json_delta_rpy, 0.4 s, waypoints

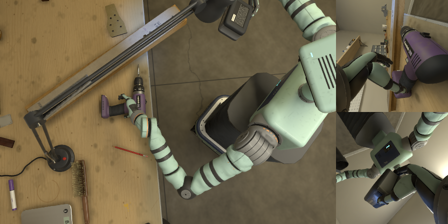R 376 -62 1309, -27 96 -3, -92 -26 -29, 72, tips 15 0 105, 19 86 105, 5 83 106. L 535 415 982, 50 38 -78, -77 61 -20, 71, tips 13 2 105, 17 -81 105, 3 -81 105. Camera 271 436 1999, 10 -13 -99, -77 -64 1

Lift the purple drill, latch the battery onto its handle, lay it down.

{"right": {"position": {"x": -0.2, "y": -0.2, "z": 0.8}, "rotation": {"roll": 0.3, "pitch": 0.1, "yaw": 0.0}, "grip": 0.70, "thumb": {"thumb_x": -0.5, "thumb_y": 48.0, "thumb_z": -8.0}, "index": {"index_x": -1.5, "index_y": -38.8, "index_z": 0.9}, "middle": {"middle_x": -1.2, "middle_y": -17.2, "middle_z": -1.2}}, "left": {"position": {"x": 20.8, "y": 20.3, "z": -42.9}, "grip": 0.77, "thumb": {"thumb_x": 0.1, "thumb_y": -5.3, "thumb_z": 0.2}, "index": {"index_x": 1.0, "index_y": 6.0, "index_z": 0.2}, "middle": {"middle_x": 0.0, "middle_y": 6.6, "middle_z": 0.0}}}
